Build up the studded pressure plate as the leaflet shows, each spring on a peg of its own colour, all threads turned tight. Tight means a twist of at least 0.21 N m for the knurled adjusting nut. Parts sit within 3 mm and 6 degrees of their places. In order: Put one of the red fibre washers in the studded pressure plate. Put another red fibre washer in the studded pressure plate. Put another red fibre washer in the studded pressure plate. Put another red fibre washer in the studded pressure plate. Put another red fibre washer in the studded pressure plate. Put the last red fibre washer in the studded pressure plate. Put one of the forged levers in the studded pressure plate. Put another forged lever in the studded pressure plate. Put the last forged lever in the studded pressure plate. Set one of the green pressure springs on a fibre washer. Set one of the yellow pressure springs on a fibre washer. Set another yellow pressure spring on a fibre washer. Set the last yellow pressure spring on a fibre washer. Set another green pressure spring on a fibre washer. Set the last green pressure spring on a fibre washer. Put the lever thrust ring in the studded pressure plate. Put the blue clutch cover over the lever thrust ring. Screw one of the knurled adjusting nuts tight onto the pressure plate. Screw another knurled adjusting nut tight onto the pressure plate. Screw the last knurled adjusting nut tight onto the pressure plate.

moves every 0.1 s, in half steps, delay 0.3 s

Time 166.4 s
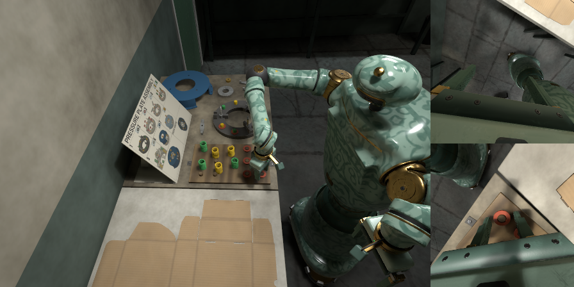C549 R528730405500600500435500424049e529659476 L582680305500600501485500599110e653617293

hold
R502498501500500500500
hold
R500492500
R500480500
R501466513
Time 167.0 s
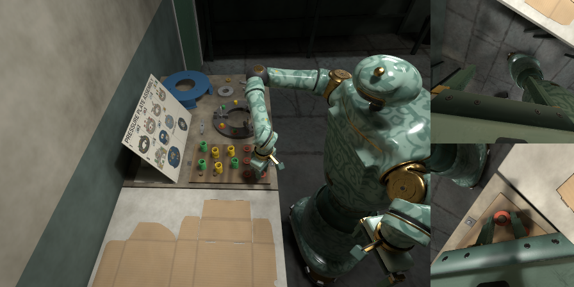C549 R528730405499600500435500424035e529659476 L582680305500600501485500599110e653617294

R503452534
R505452561500502500500
R505462585500504500500
R506474603501506498500
R507484607503508499500
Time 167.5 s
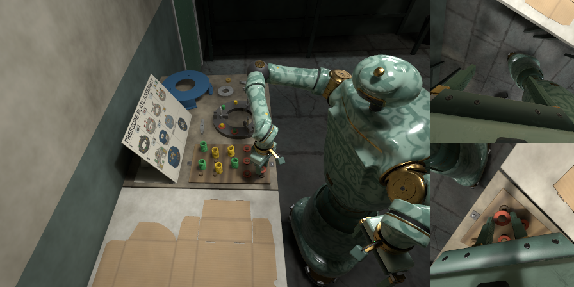C549 R528721410499600500435499424035e531653484 L582680305500600501485499599110e653617293

R508492610503508499500
R508498610503508499500
R508500610502508501500
R507500612502508501500
R507500612503506499500
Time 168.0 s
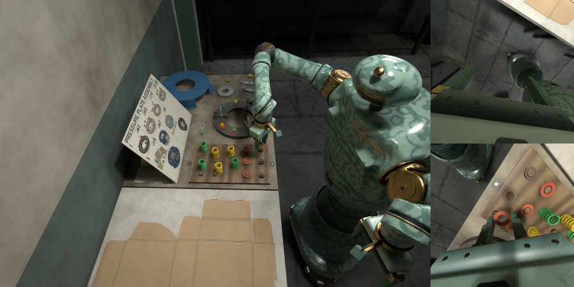C549 R530716438500600499430499428035e545652512 L582680305500600501485499599110e653617293

R508502610503506499500
R508502610503508499500
R508502610503508499500
R506506609502508501500
R506510609503508499500
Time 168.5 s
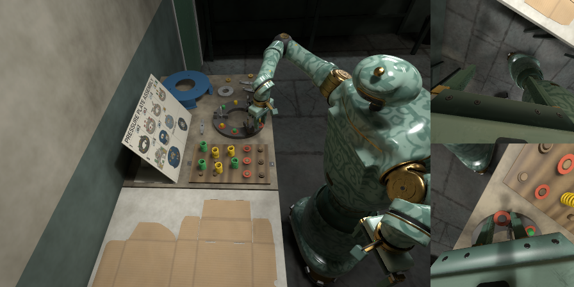C549 R532716468499600499426499433035e570659534 L582680305500600501485499599110e653617293

R507516596503506499500
R505522574
R502524546
R500526520
R500520504500502500500
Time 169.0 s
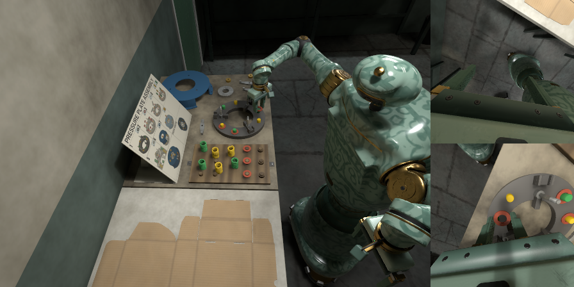C549 R534719496500600499422499438035e592670542 L582680305500600501485499599110e653617293

R502508501
R502502501500500500500
hold
hold
hold
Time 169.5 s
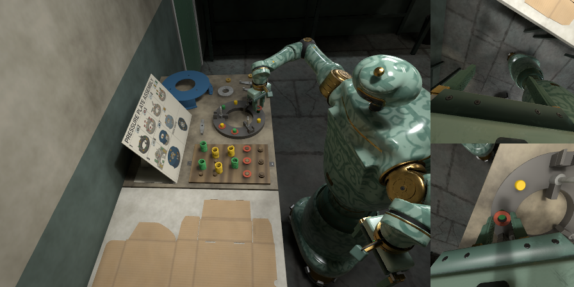C549 R534724500500600500421500438035e594671542 L582680305500600501485500599110e653617294

hold
R501502498
R501508498
R502510501
R502514501e501508498
R500518500e501508498
R500518500
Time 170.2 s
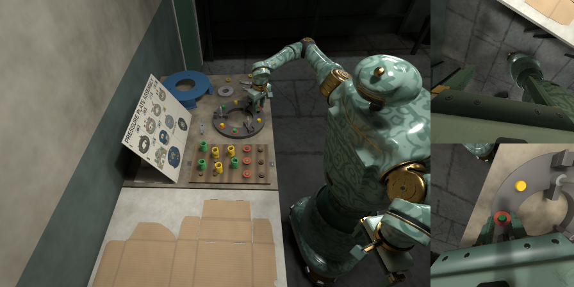C549 R534725500500600500421500438035e593671542 L582680305500600501485500599110e653617294

R500514500
hold
hold
hold
R502500501500500500511
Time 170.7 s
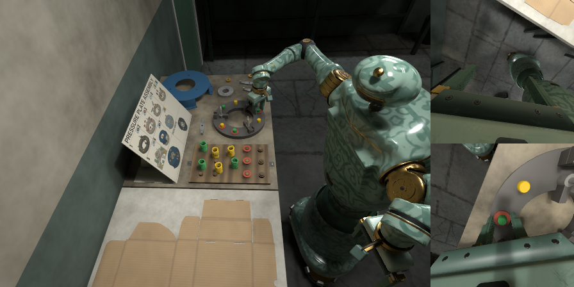C549 R534730500500600500421500438035e593672542 L582680305500600500485500599110e653617294

hold
hold
hold
R500494500
R500482500
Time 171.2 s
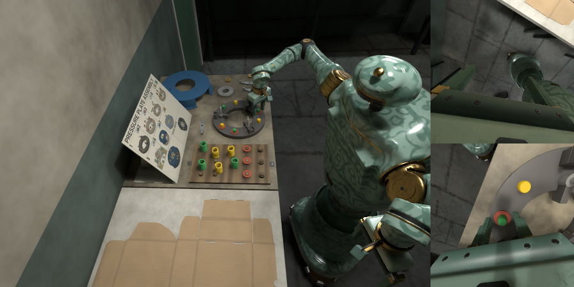C549 R535730500500600500421500438046e593672542 L582680305500600501485500599110e653617294

R500462496
R499440493
R495426481
R490422463
R481430442500498500503
R476448424500494500500
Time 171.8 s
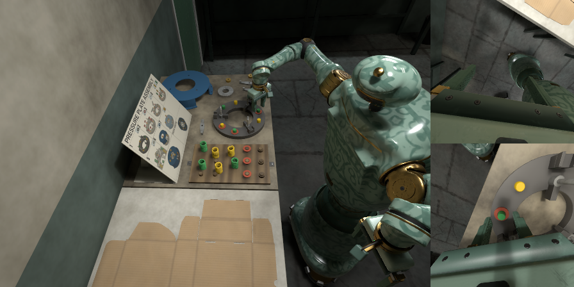C549 R534719498500600500421500438046e591670542 L582680305500600500485500599110e653617294

R474466413500490500500e420446464
R472484408500490500500e420448459
R471498405498492499500e417458450
R472508403498494499500e418470443
R471516405497494501500e422480439
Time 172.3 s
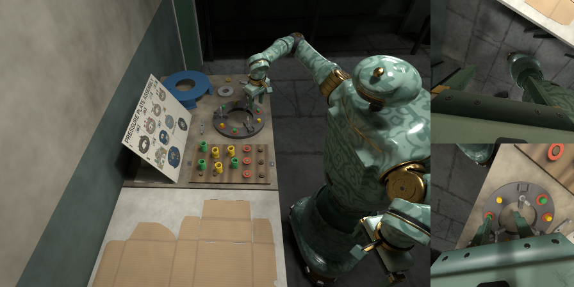C549 R528704479500600501425500434049e571656534 L582680305500600500485500599110e653617294

R470524407497492501500
R473534410497492501500
R473546415497494501500
R477556432497496501500
R486566457
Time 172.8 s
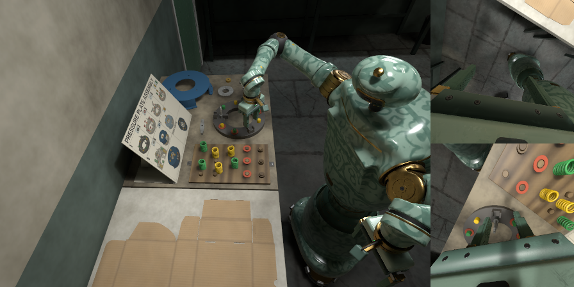C549 R520708453500600501429501429049e549651516 L582680305500600500485500599110e653617294

R494560478
R497542492
R500524500
hold
hold
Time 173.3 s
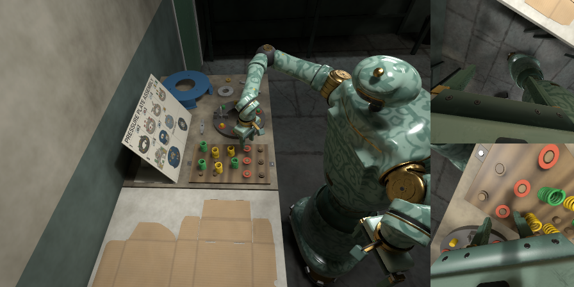C549 R516723440500600500431500427049e541658507 L582680305500600500485500599110e653617294

R500500500
hold
hold
hold
R500506500
R500514500
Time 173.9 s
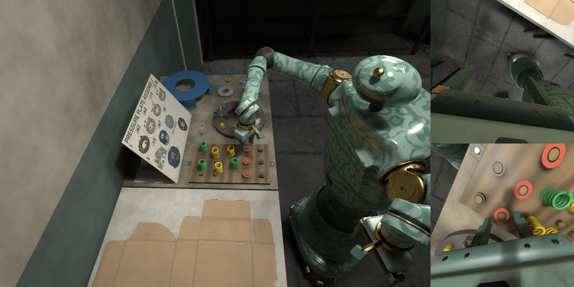C549 R516726440500600500431499427049e541659507 L582680305500600501485500599110e653617294

R502518501
R502516501
R500510500
hold
hold
R502498501500500500478
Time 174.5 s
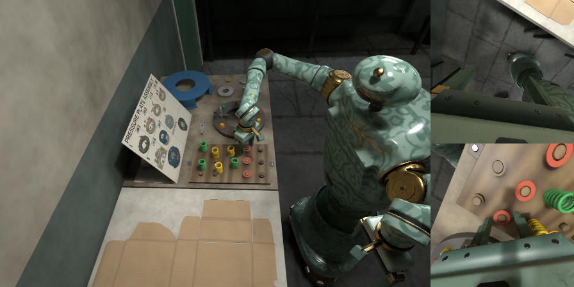C549 R516729440500600500431500427049e540661507 L582680305500600501485500599110e653617294

hold
hold
hold
R500498500
R500486500
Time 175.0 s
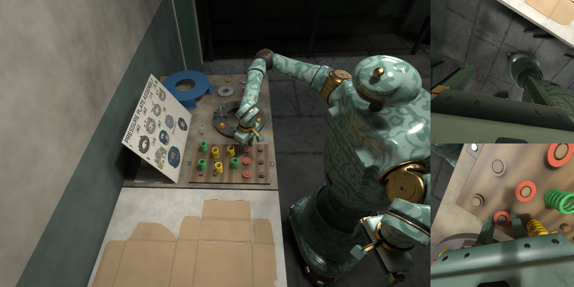C549 R516730440500600500431500427035e540661507 L582680305500600501485500599110e653617294

R501472503
R508454517
R517442536
R527448564
R535462587503500499500
R539478597
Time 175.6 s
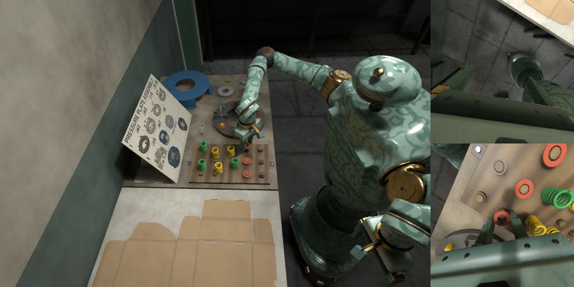C549 R517722442499600499431499427035e544656511 L582680305500600501485500599110e653617294

R541488598
R542500600
R541510598
R533526577
R523536553
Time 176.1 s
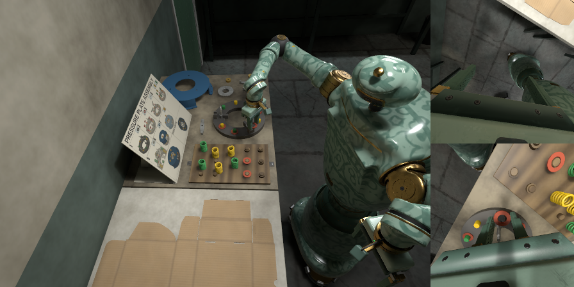C549 R526714466499600500431499427035e566658531 L582680305500600501485499599110e653617294

R512538529
R505530509
R502516501
hold
R500500500
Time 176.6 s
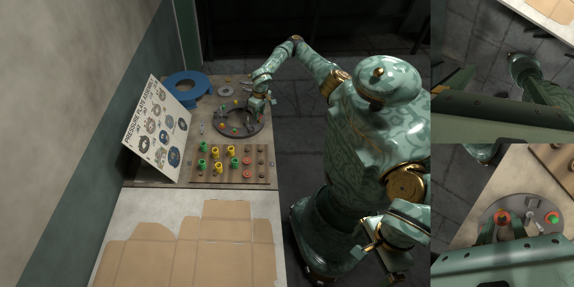C549 R533722482500600500431500427035e579665538 L582680305500600501485499599110e653617294

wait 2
R500500500
R500502500
R502506501
R502510501
R500516500497500501500
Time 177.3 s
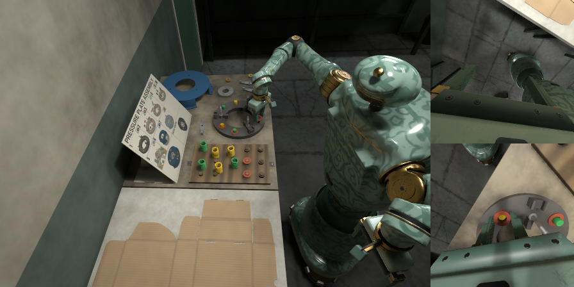C549 R533724482500600500431500427035e578665538 L582680305500600500485500599110e653617294

R500518500
R500516500500500500500
R500514500
R500508500
R502502501
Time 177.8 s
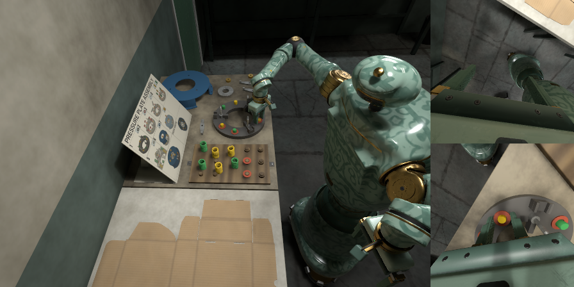C549 R533728482500600499431500427035e579666538 L582680305500600500485500599110e653617294

hold
hold
R500500500500500500511
hold
hold
hold
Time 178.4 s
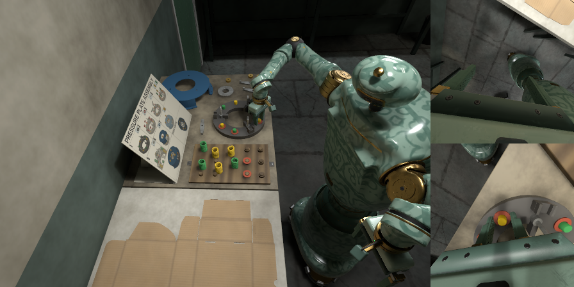C549 R533730482500600500431500427035e579666538 L582680305500600501485500599110e653617294

R500496500
R500486500
R501470498
R499444491
R496424483
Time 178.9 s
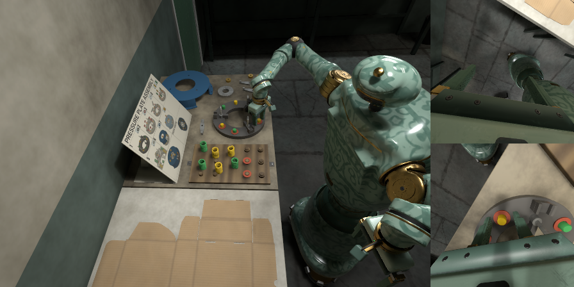C549 R533728482500600500431500427046e579666538 L582680305500600501485500599110e653617294

R493428471e471466486 Le500500500
R488442462500502500503
R487460460500520500500
R488478458500540500500
R482488445500558500500
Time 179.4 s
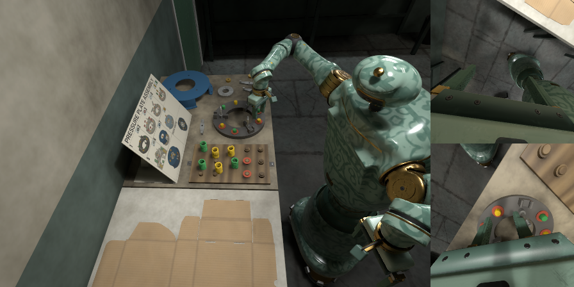C549 R531711476499600500431499428049e573659535 L582680305500600500485500599110e653617294

R479496428498572499500
R473506415498578499500
R472516408500578500500
R473522406499578502500
R473526406497578501500e434510426
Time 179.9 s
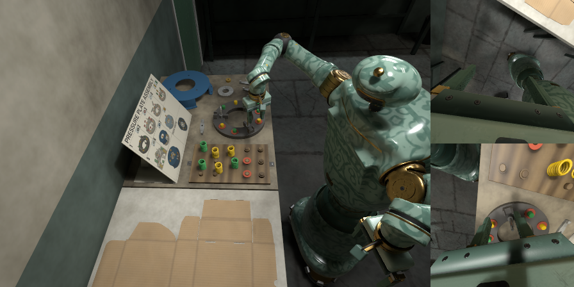C549 R526708458500600500403500477049e557654524 L582680305500600500485500599110e653617294

R473528415497578501500e444514428
R477526425499574502500
R482522440499558502500
R485522453497540501500
R486528455497520501500
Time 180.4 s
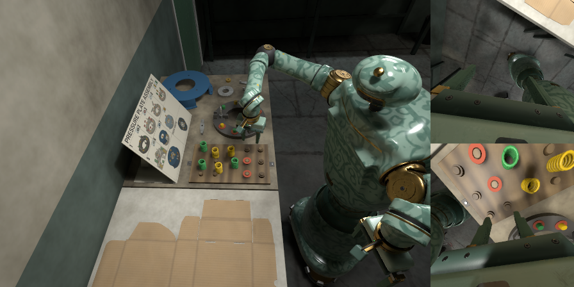C549 R518715434500600501412500548049e539657504 L582680305500600500485500599110e653617294

R486534457499506502500
R492534473
R498526490
R502514501
hold
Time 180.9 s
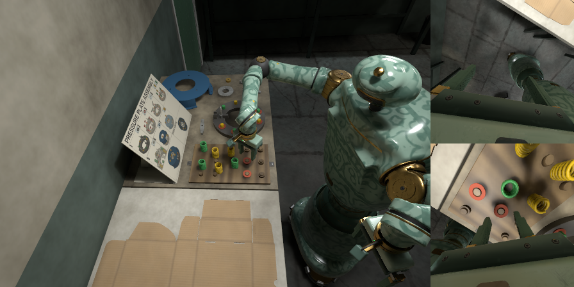C549 R515724423500600500423500564049e533663493 L582680305500600501485500599110e653617294

hold
R500500500
hold
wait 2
R500506500
R501514503
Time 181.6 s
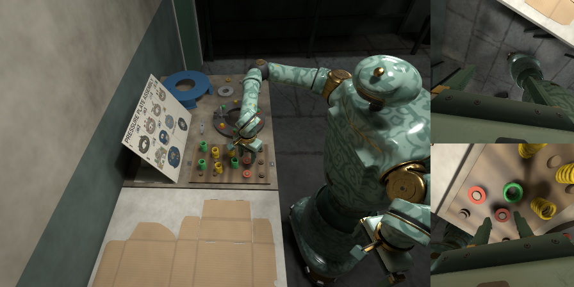C549 R515726423499600500423500563049e533664493 L582680305500600501485500599110e653617294

R501518503
R502516501
R502510501
hold
hold
R500498500500500500478
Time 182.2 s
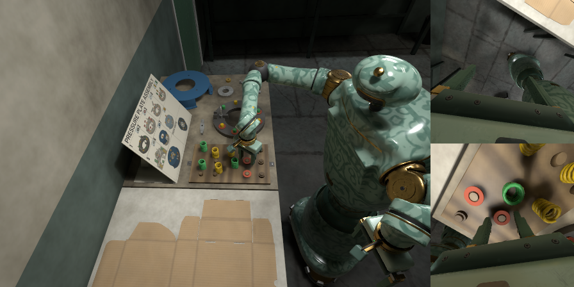C549 R515730423499600500423500563049e533666493 L582680305500600501485500599110e653617294

hold
hold
hold
R502496501
R500486500500500500492
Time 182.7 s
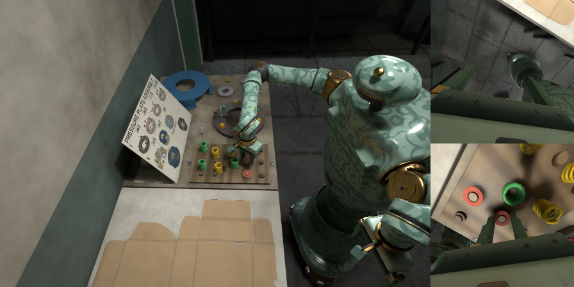C549 R515730423499600500423500563035e533666493 L582680305500600501485500599110e653617294

R498472504
R495454522
R489440545
R482442573
R477454590
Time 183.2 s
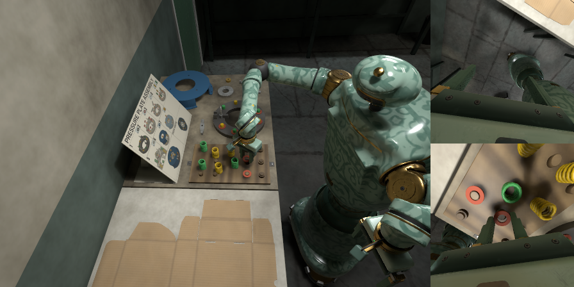C549 R514724425499600500423500563035e534663495 L582680305500600501485499599110e653617294

R473466599
R471472603
R471476603
R471480603
R472482606
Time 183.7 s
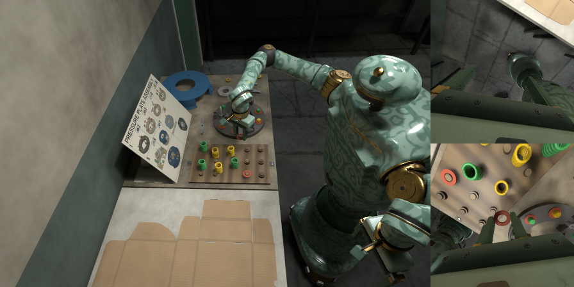C549 R508712449500600499423500563035e545656512 L582680305500600501485499599110e653617294

R471482605
R471484605
R471486605
R471494605
R471504605
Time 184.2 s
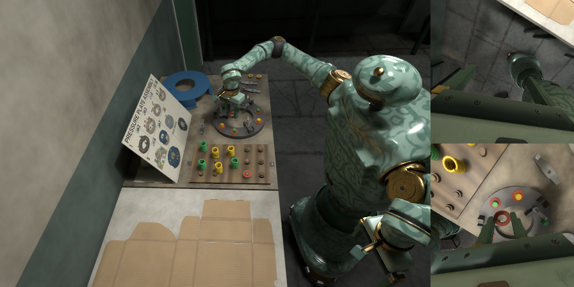C549 R500707478500600499423500563035e556656524 L582680305500600501485499599110e653617294

R473522599
R476540588
R482560564
R488572538
R495560517502500501500
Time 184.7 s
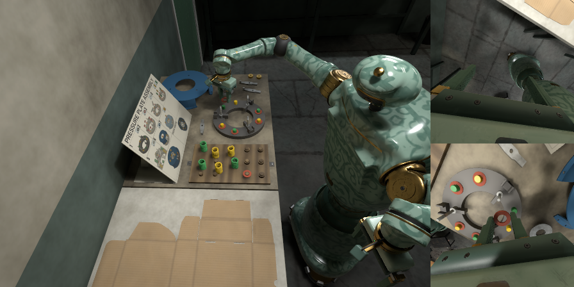C549 R493710505500600499423500563035e562658528 L582680305500600501485500599110e653617294

R498538504
R501516498
R501504498
hold
hold
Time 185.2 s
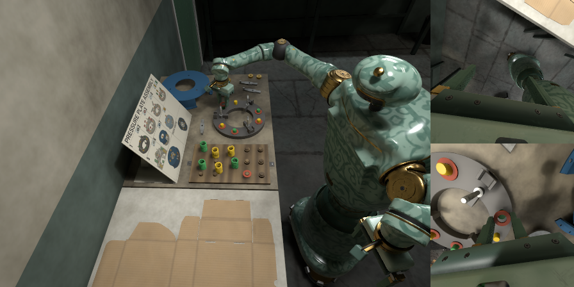C549 R491724511500600500423500563035e561663529 L582680305500600501485500599110e653617294

hold
R502500501
R500504500
R501508498
R501510498
R502514501
R502516501
R500516500
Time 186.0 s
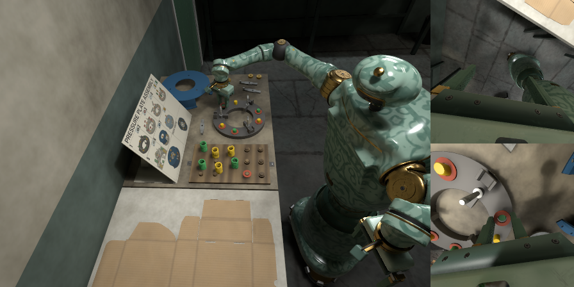C549 R491725510500600500423500563035e561664529 L582680305500600501485500599110e653617294

R500514500
R500508500
hold
hold
R502500501500500500511
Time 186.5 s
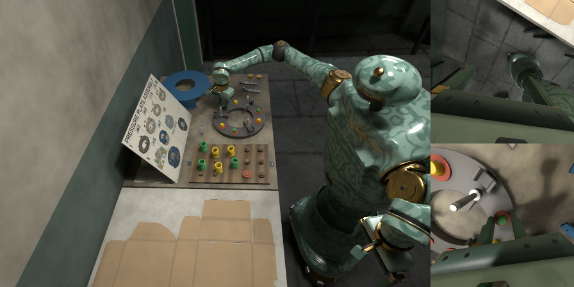C549 R491729510500600500423500563035e561665529 L582680305500600501485500599110e653617294

hold
hold
hold
R500498500
R500486500
